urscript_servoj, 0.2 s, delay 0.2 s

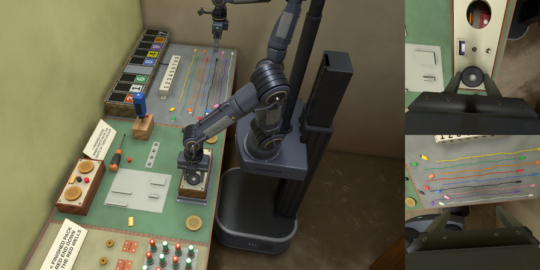R joints 21 -8 17 106 -18 81 -1, 323 -306 1093, 0 0 -100, 0 -100 0, 110. L joints 27 8 0 123 -27 43 -97, 314 368 905, 0 1 -100, -100 -1 0, 52. Torso joints 496. Base. Camera 177 1069 1890, 10 -68 -72, -99 -17 2
servoj([0.3601, -0.1454, 0.2910, 1.8580, -0.3111, 1.4060, -0.0222]) # right
rq_move(0) # right
servoj([0.4720, 0.1350, 0.0065, 2.1402, -0.4723, 0.7584, -1.6950]) # left
rq_move(134) # left
set_torso([0.496])
set_base([0.000, 0.000, 0.0000])

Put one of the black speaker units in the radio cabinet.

servoj([0.4755, 0.1490, 0.0020, 2.1444, -0.4796, 0.7390, -1.6908]) # left
rq_move(156) # left
set_base([0.000, 0.000, -0.0001])
